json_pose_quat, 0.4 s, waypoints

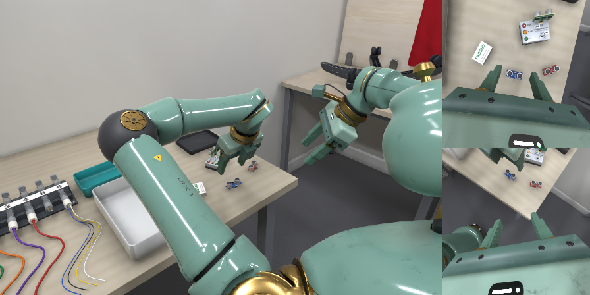R 571 73 134, 23 52 -82, 97 -12 19, 60. L 622 263 67, 32 23 -92, 58 -82 -1, 60. Camera -53 278 514, 87 1 -50, -1 -100 -4
{"right": {"position": [0.571, 0.073, 0.134], "rotation": [0.116, -0.697, -0.653, -0.272], "gripper": 0.060}, "left": {"position": [0.622, 0.263, 0.067], "rotation": [0.064, -0.934, -0.295, -0.192], "gripper": 0.060}}

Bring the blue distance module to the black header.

{"right": {"position": [0.574, 0.093, 0.107], "rotation": [0.163, -0.804, -0.513, -0.253]}, "left": {"position": [0.621, 0.263, 0.066], "rotation": [0.064, -0.934, -0.294, -0.192]}}
